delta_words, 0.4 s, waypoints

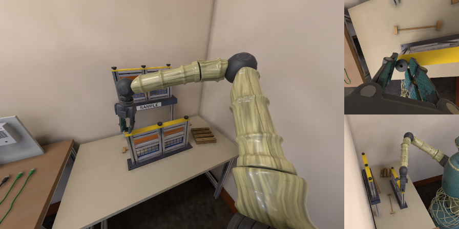R -248 381 515, -18 98 1, 98 18 -6, 30. Base. Head -31 30. Camera 679, 0 50 87, 100 0 0

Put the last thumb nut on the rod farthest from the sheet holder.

R right 1 down 13 away 1 close 10 B500500500
